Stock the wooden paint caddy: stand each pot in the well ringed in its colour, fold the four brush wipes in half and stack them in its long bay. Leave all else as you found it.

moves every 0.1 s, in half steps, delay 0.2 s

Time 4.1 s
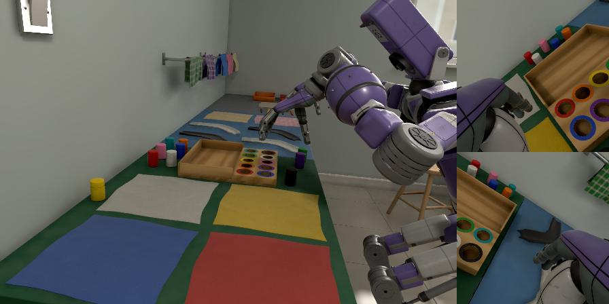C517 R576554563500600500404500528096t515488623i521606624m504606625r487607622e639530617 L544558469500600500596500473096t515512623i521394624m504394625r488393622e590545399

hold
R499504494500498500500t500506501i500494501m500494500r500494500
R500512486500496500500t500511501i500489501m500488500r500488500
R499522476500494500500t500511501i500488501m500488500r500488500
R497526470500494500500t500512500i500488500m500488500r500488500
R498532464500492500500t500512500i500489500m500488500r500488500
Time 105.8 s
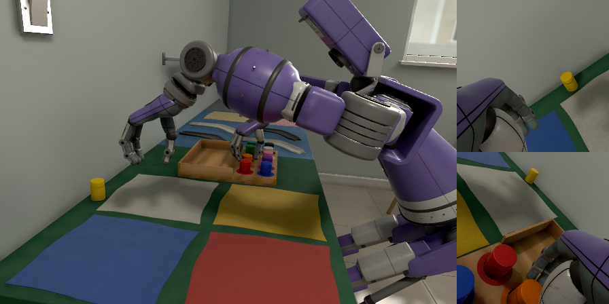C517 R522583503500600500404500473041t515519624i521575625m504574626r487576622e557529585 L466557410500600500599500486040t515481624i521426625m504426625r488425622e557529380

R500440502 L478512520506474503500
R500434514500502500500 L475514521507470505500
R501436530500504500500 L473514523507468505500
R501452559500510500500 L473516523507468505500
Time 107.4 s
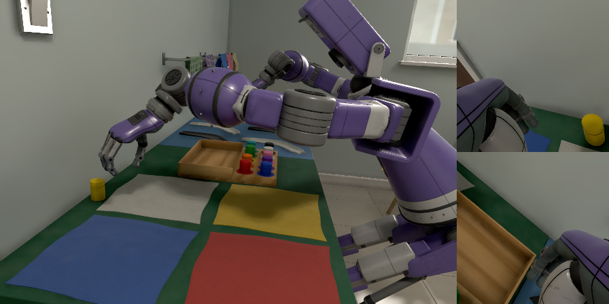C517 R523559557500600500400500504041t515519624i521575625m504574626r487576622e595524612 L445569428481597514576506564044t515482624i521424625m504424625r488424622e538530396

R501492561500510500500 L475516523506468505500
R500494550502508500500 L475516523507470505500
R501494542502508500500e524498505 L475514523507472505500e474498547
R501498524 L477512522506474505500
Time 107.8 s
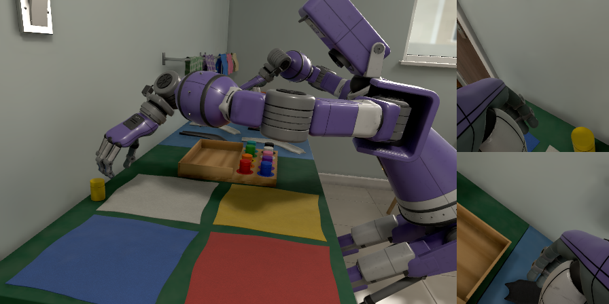C517 R523558569500600499401500511041t515519624i521575625m504574626r487576622e604527615 L440571433475596514562504578044t515482624i521424625m504424625r488424622e532531405

L480510520506474505500
L482510516506478505500
L484510512504482502500
L489508511504486502500
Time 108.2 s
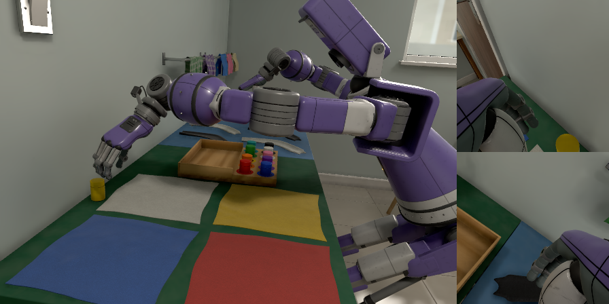C517 R523557575500600500401500515041t515519624i521575625m504574626r487576622e607527616 L434574437469594513543502590044t515482624i521424625m504424625r488424622e527531415

L491504511504490502500
L495504506502494502500
L498502502
hold
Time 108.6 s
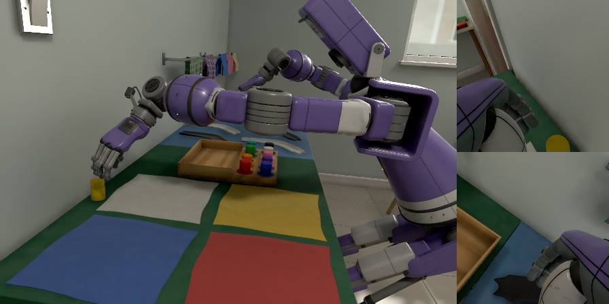C517 R523557575500600500401500515041t515519624i521575625m504574626r487576622e607527616 L432575440466593513535500594044t515482624i521424625m504424625r488424622e524532421

hold
L494506501
L488514503
L483522506
L481524506
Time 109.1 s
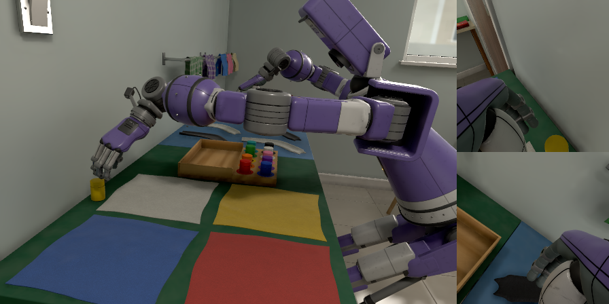C517 R523557575500600500401500515041t515519624i521575625m504574626r487576622e607527616 L431576440466593512534500594044t515482624i521424625m504424625r488424622e524533422

L481524504
L484524502
L486524502
L488522503
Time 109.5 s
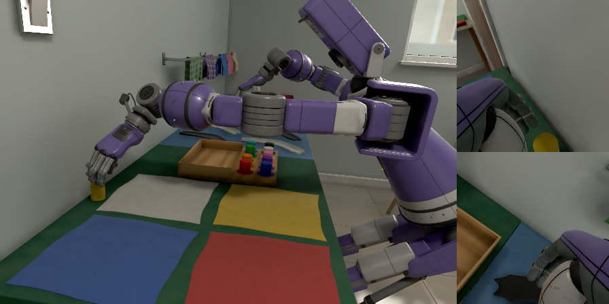C517 R523557575500600500401500515041t515519624i521575625m504574626r487576622e607527616 L428581441466593513534500594044t515482624i521424625m504424625r488424622e522535427

L492518503
L494514501
hold
hold
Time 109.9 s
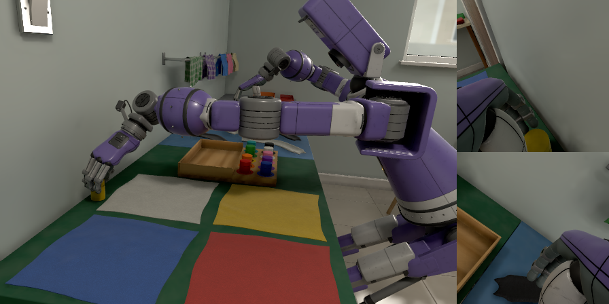C517 R523557575500600500401500515041t515519624i521575625m504574626r487576622e607527616 L425585441466593513534500594044t515482624i521424625m504424625r488424622e521538431

hold
Lt500497500i500503500m500503500r500504500
Lt500491500i500509500m500508500r500506500
Lt500498500i500501500m500501500
Lt500494499i500503499m500501499r500505500
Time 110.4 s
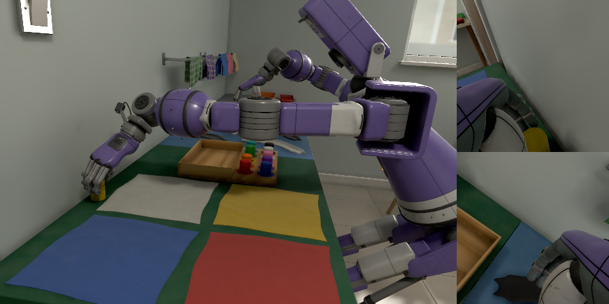C517 R523557575500600500401500515041t515519624i521575625m504574626r487576622e607527616 L425586441466593512534500594043t515482624i521424625m504424625r488424622e521538432

Lt500498500i500505500m500504500r500505500
Lt500497500i500505500m500504500
Lt500502500i500499500m500504500
Lt500498500i500502500m501500500r500503500
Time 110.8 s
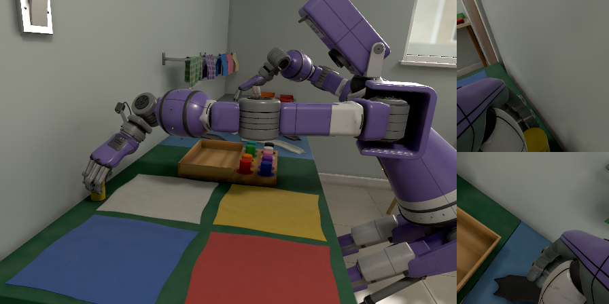C517 R523557575500600500401500515041t515519624i521575625m504574626r487576622e607527616 L425586441466593512534500594031t515475624i521430625m504429625r488432622e521538432

Lt500492499i500505499m500501500
Lt500489498i500507499m500502499
Lm500503499
Li500508498m500505499r500502500
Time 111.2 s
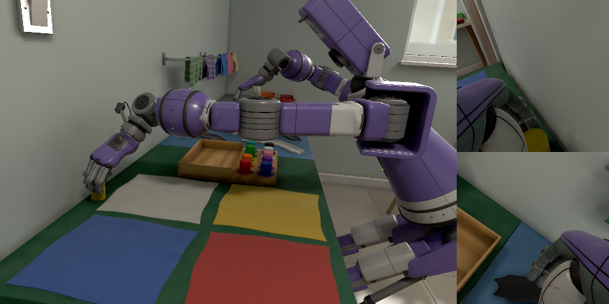C517 R523557575500600500401500515041t515519624i521575625m504574626r487576622e607527616 L425586441466593512534500594029t515475624i521432626m504431625r488435622e521538432

Lt501491498
Lt501490498
hold
L500498500t501489498
L506486499
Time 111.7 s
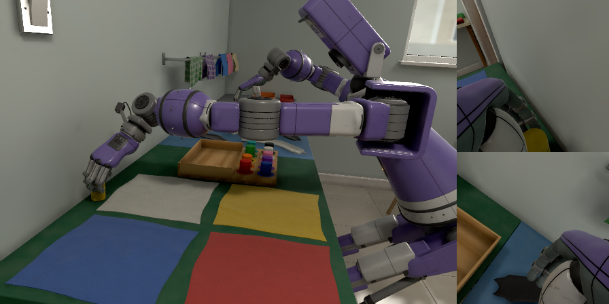C517 R523557575500600500401500515041t515519624i521575625m504574626r487576622e607527616 L425586441466593512534500594028t515475624i522432625m504432625r488438622e521538432

L512468497t501488497
L521448496i499508498
L528440499500502500500t502488497e509464461
L539442509500512498500t502488497
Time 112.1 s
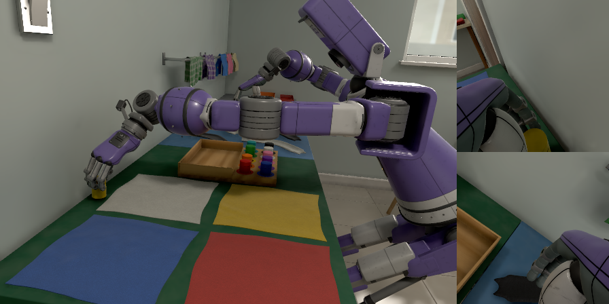C517 R523557575500600500401500515041t515519624i521575625m504574626r487576622e607527616 L426583441466593512534500594028t515475624i522432625m504432625r488438622e522537430

L548448518500524498500t502486496i499509498
L554456524500532500500
L555462530500536500500
L556472537500536498500t501487497m501505498
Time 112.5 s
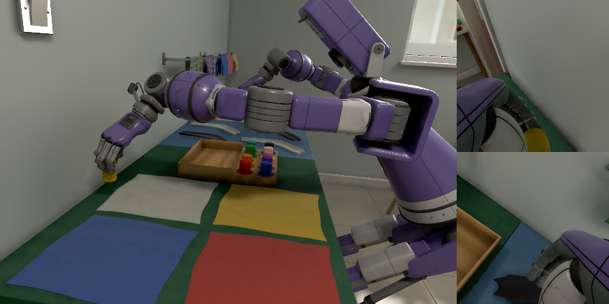C517 R523557575500600500401500515041t515519624i521575625m504574626r487576622e607527616 L433572443467593515542500591027t516474624i521432625m504432625r488438622e525531419

L558480541500536498500
L559488545500536498500e525492459
L561496547502536498500
L561500551502536500500
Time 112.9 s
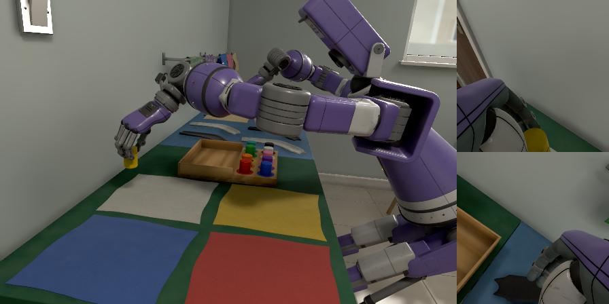C517 R523557575500600500401500515041t515519624i521575625m504574626r487576622e607527616 L445565450471593522563501578027t516474624i521432625m504432625r488438622e530529408

L561502551500536500500
L561500551500536498500
L561500551500536498500
L559500551500534500500e509494489
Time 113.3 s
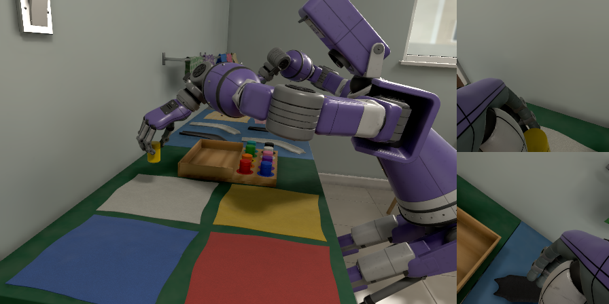C517 R523557575500600500401500515041t515519624i521575625m504574626r487576622e607527616 L458565460478593529580501559027t516474624i521432625m504432625r488438622e534529401

L559500551500534500500
L560498553500536498500
L560500553500536498500
L561500551500536498500
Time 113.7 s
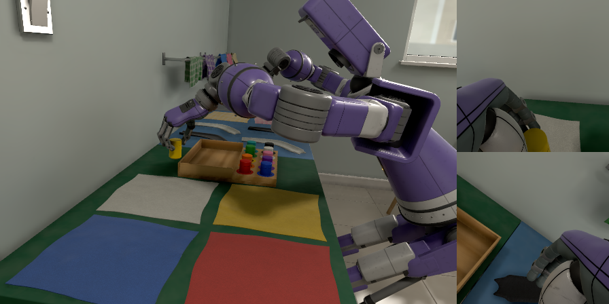C517 R523557575500600500401500515041t515519624i521575625m504574626r487576622e607526616 L471565471485593533592501538027t516474624i521432625m504432625r488438622e537528398

L561500551502536500500
L559500551502536500500
L560500553500536500500e498492504
L560500553500536498500
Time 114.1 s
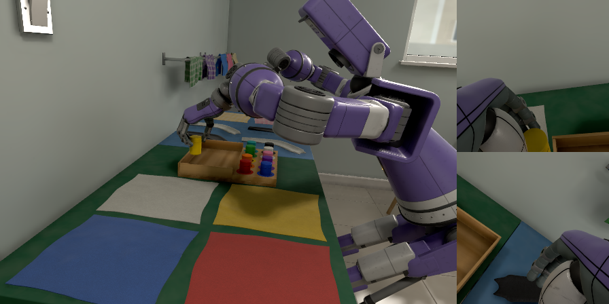C517 R523557575500600500401500515041t515519624i521575625m504574626r487576622e607527616 L483565482495593536599500513027t516474624i521432625m504432625r488438622e537529397

L560500553500536498500
L560500553500536498500t500487497i500509498m500504499
L560500553500536500500
L560500553500536500500
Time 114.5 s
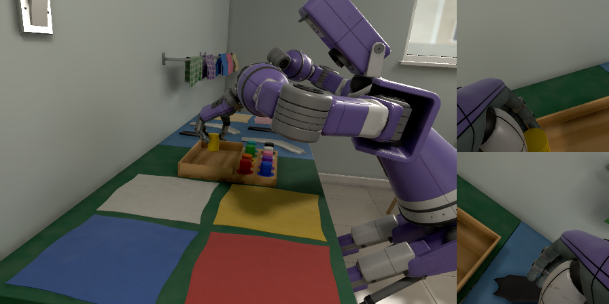C517 R523557575500600500401500515041t515519624i521575625m504574626r487576622e607526616 L496565493504593536599500488027t516474624i521432625m504432625r488438622e536528399

L558500553500534500500
L559500551500534500500e485490524
L558500553500536500500
L557500549500534500500
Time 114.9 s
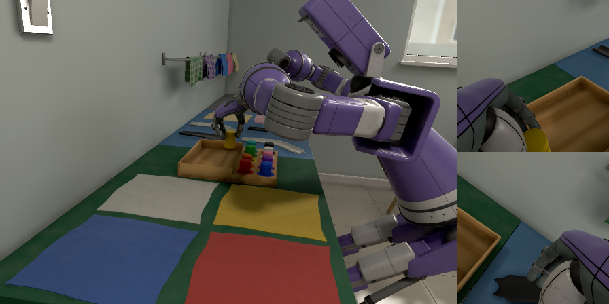C517 R523557575500600500401500515041t515519624i521575625m504574626r487576622e607526616 L509565504513593533593500463027t515474624i521432626m504432625r488438622e533528403

L551506544500530498500
L539520533502522498500
L524536523502514500500
L511546509500506500500
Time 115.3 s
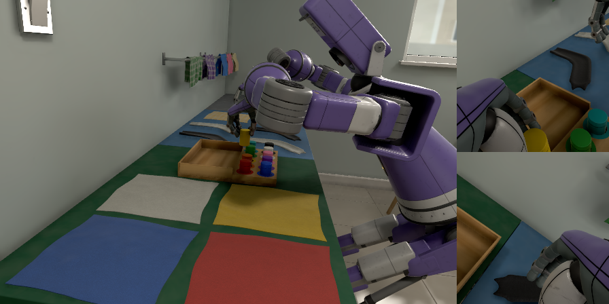C517 R523557575500600500401500515041t515519624i521575625m504574626r487576622e607526616 L521565514520593529582500443027t515474624i521432626m504432625r488438622e530527409

L504546502
L500540500
L500532500e498512498
L500520500
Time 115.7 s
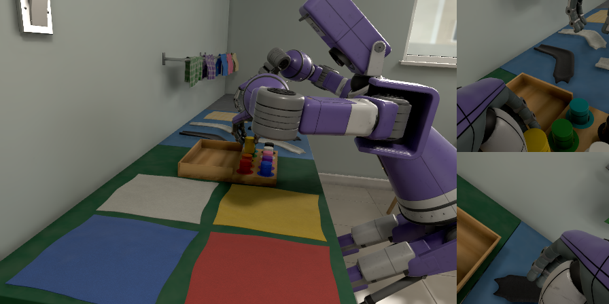C517 R523557575500600500401500515041t515519624i521575625m504574626r487576622e607526616 L524574517522593528578500437027t515474624i521432626m504432625r488438622e528532412

hold
hold
R500500500
hold
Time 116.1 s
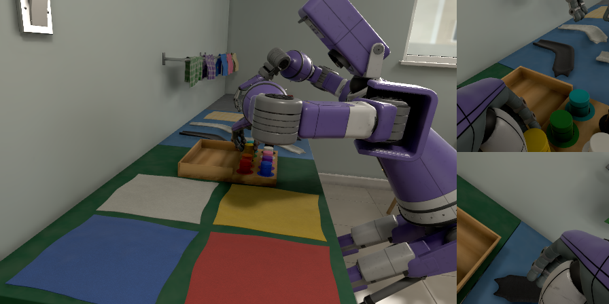C517 R523557575500600500401500515041t515519624i521575625m504574626r487576622e607527616 L524578517523593528578500437027t515474624i521432626m504432625r488438622e528534412

L498502500
L498506500
L498506500
L500506500
L500508500
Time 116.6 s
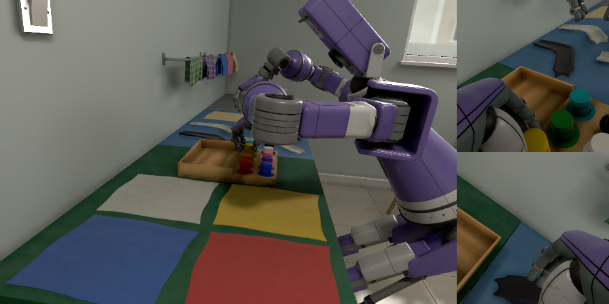C517 R523557575500600500401500515041t515519624i521575625m504574626r487576622e607527616 L524579517522593528578500437027t515474624i521432626m504432625r488438622e528534412

L500510498
L500510500
L500510500
L500510500
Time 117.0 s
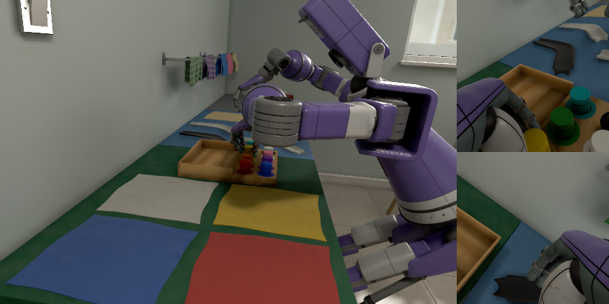C517 R523557575500600500401500515041t515519624i521575625m504574626r487576622e607527616 L524580516523593528578500437027t515474624i521432626m504432625r488438622e528535412

L500510500t502487497m500505498
L500510500
L500510500
hold
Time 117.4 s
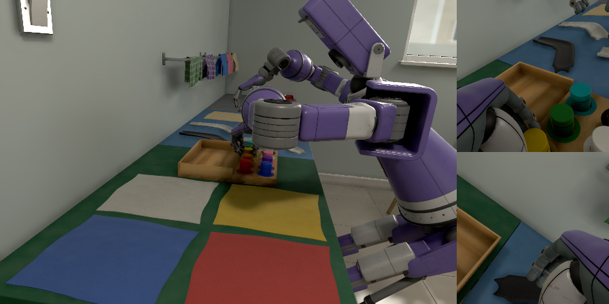C517 R523557575500600500401500515041t515519624i521575625m504574626r487576622e607527616 L524582516522593528578500437027t515474624i521432626m504432625r488438622e528537412

hold
L500502500
hold
Lt500490498i500507498m500503499
Lt500496500i500502500m500501500
Lt500501500i500499500m500499500r500499500
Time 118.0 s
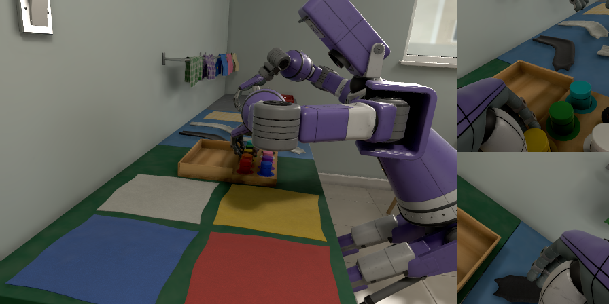C517 R523557575500600500401500515041t515519624i521575625m504574626r487576622e607527616 L524584517522593528578500437027t516475624i521433625m504432625r488438622e528538412

Lt500501500i500498500r500498500
Lt500502500i500498500m500498500r500497500
Lt500502500i500498500m500497500r500497500
Lt500505500i500494500m500494500r500493500
L500500500i500495500m500496500r500489500
Lt499503500
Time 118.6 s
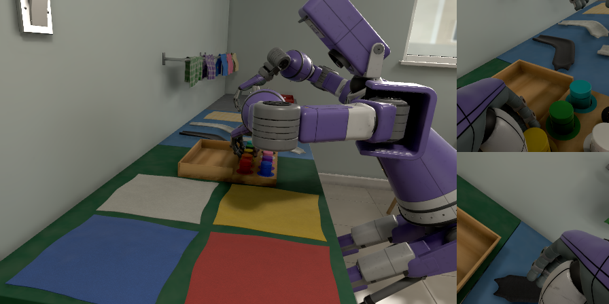C517 R523557575500600500401500515041t515519624i521575625m504574626r487576622e607527616 L524584516522593528578500437034t516478625i521429626m504429625r488434622e528538412

hold
Lr500499500
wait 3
L500488500
L500474500
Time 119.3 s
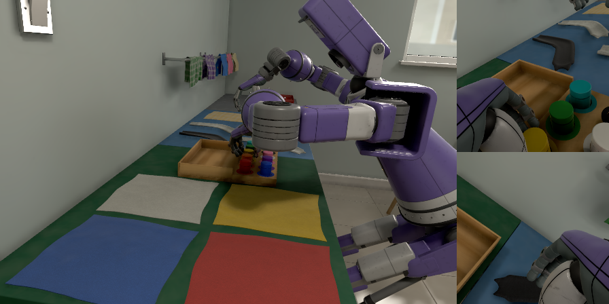C517 R523557575500600500401500515041t515519624i521575625m504574626r487576622e607527616 L524584517522593528578500437041t515482625i521425626m504426625r488424622e528538412

L500456500
L500446500e502464500
L495438493
L487438486496498502500
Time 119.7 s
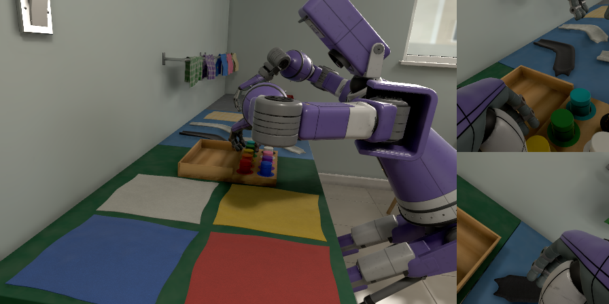C517 R523557575500600500401500515041t515519624i521575625m504574626r487576622e607527616 L524578516522593528578500437041t515482625i521425626m504426625r488424622e528535411

L475448473489494507500
L466464464483490512500
L462476459482488514500
L462482459483488512500
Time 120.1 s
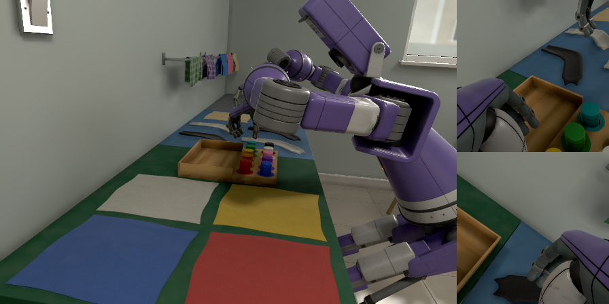C517 R523557575500600500401500515041t515519624i521575625m504574626r487576622e607526616 L520566512519595524580499440041t515482625i521425626m504426625r488424622e529527410

L466486462485488510500
L469488468487490509500
L475490473489492509500e509478495
L480492480489494507500e504484496
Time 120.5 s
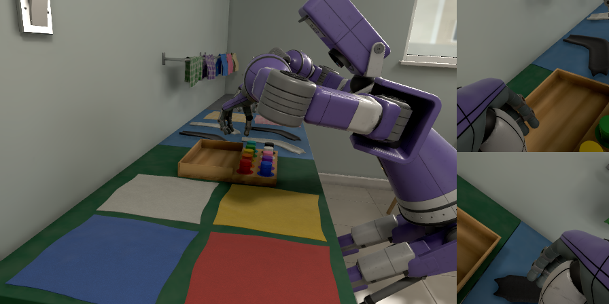C517 R523557575500600500401500515041t515519624i521575625m504574626r487576622e607526616 L512563504509599514585500447041t515482625i521425626m504426625r488424622e531523408

L487494486e502492502
hold
hold
hold
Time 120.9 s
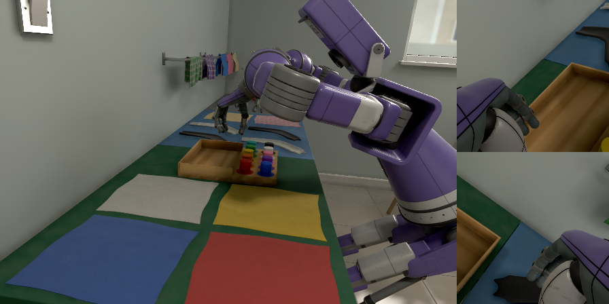C517 R523557575500600500401500515041t515519624i521575625m504574626r487576622e607527616 L509561500505599509586500450041t515482625i521425626m504426625r488424622e532520408

hold
hold
L502500500
hold
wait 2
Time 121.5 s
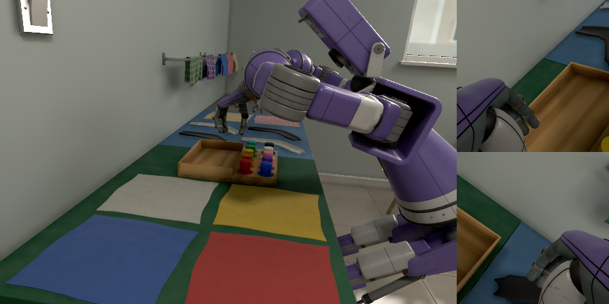C517 R523557575500600500401500515041t515519624i521575625m504574626r487576622e607527616 L509561500505599509586500450041t515482625i521425626m504426625r488424622e532520408

B497502501
B491508505
B483516510
B475524514
B469529517
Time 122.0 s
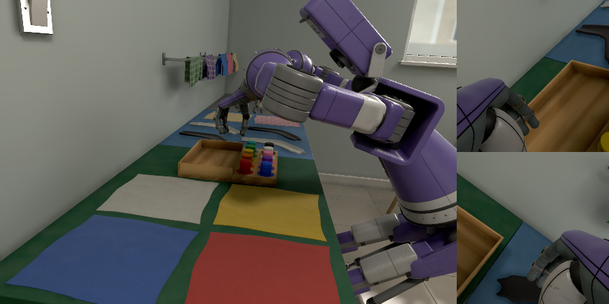C517 R524558572500600500401500514041t515519624i521575625m504574626r487576622e607527614 L510562497505600508587500450041t515482625i521425626m504426625r488424622e533520406

B466531518
B468530518
B473526515
B480520512
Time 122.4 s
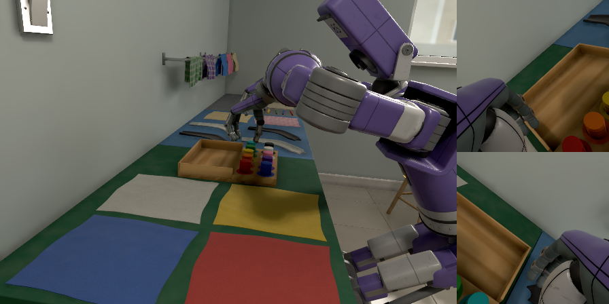C517 R530557552500600500400500509041t515519624i521575625m504574626r487576622e610527600 L520561477505599509589500455041t515482625i521425626m504426625r488424622e546520388

B488511507
hold
hold
hold
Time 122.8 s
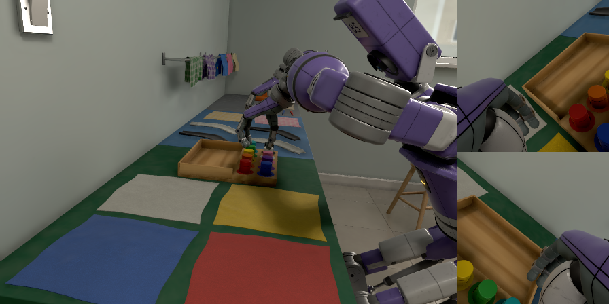C517 R534557540500600500400500506041t515519624i521575625m504574626r487576622e613527588 L526561464504599509590500457041t515482625i521425626m504426625r488424622e556520375

hold
hold
hold
hold
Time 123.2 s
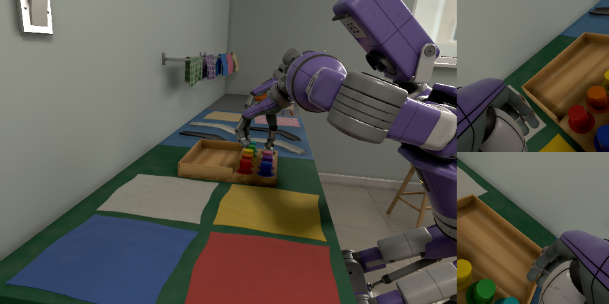C517 R533557541500600500400500506041t515519624i521575625m504574626r487576622e613527589 L525561465504599509590500457041t515482625i521425626m504426625r488424622e556520375

R484502484t500497500i500503500m500503500r500502500 L485502490t500502500i500498500m500497500r500498500
R468504464500498500500 L468504482498498500500
R452508446t500498500 L453506472
R443510439500496500500 L445506470498498502500
R435512432 L438506465498498502500
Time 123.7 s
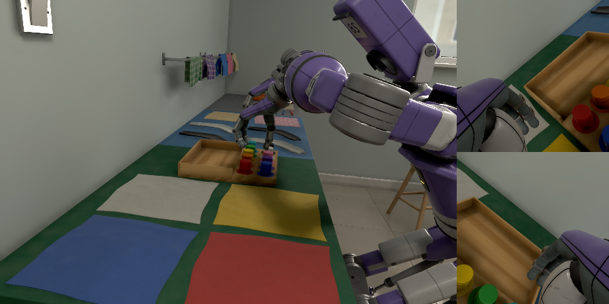C517 R530558538500600500400500506045t515517624i521577625m504577626r487577622e609526587 L522562463504600509591500458044t515483625i521423626m504423625r488423622e556521374

R432510428500496502500e417486450 L432506462498496502500
R430510427e422486447 L430506460498496502500
R432510428500496502500e426490443 L430506458496496502500
R430512427500496500500 L428508458
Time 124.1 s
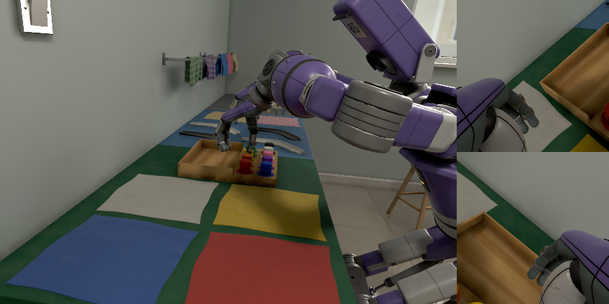C517 R518560524500600500400500503046t515516624i521577625m504577626r487578622e592524579 L510563456504600507591499459045t515483625i521423626m504423625r488423622e557524372

R430512427500496500500 L428508460498498504500
R430510427 L428508460498496504500e495502506
R432510426500496502500 L430506462496496504500
R432510426 L430506462496496502500
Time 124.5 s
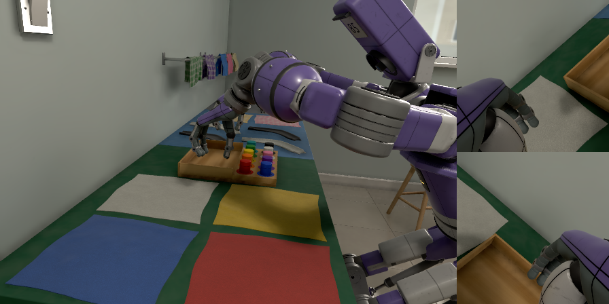C517 R503562509501600500400501501046t515516624i521577625m504577626r487578622e577522566 L495564448503600505592499461046t515483625i521423626m504423625r488423622e557526372

R430512425500496502500e449502416 L432508462
R434512430 L438506465498498502500
R437508434500496502500 L443504467498498504500
R443508439 L447504472498496504500
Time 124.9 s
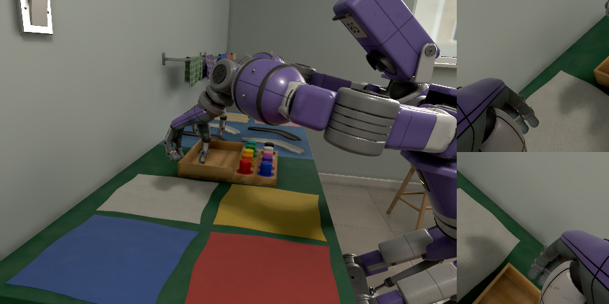C517 R489564494501600500400501498046t515516624i521577625m504577626r487578622e565523549 L481566439502600503593499463046t515483625i521423626m504423625r488423622e554526375

R448508448500498502500 L455506473498496502500
R455508455500498502500 L460504477
R460506459 L464502480498498502500
R469502468500498502500 L472502485
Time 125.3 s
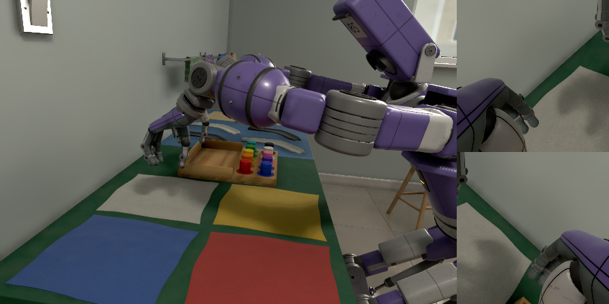C517 R477566481500600500400500496046t515516624i521577625m504577626r487578622e558525532 L470567433501600501594500465046t515483625i521423626m504423625r488423622e552528379

R477502475 L479502488
R485502486 L487502492
hold
hold
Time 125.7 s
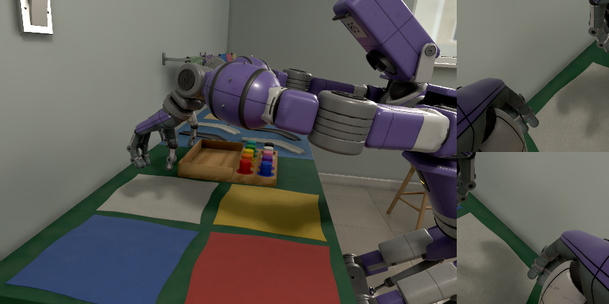C517 R470567474500600500400500495046t515516624i521577625m504577626r487578622e556527519 L464567430500600500594500466046t515483625i521423626m504423625r488423622e550528383

hold
hold
hold
hold
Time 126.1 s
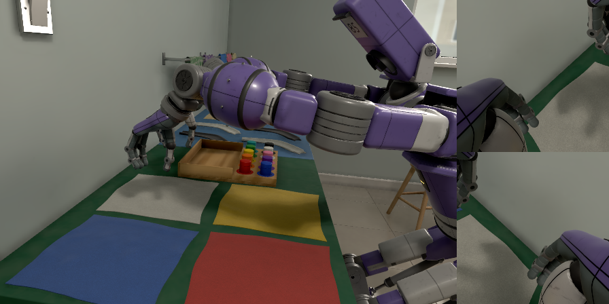C517 R470567473500600500400500495046t515516624i521577625m504577626r487578622e556527517 L463568429500600500594500466046t515483625i521423626m504423625r488423622e550529383

L498498500
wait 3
R500512500 L498514502
R498528502 L498528502
R496544502 L498544502e498510500
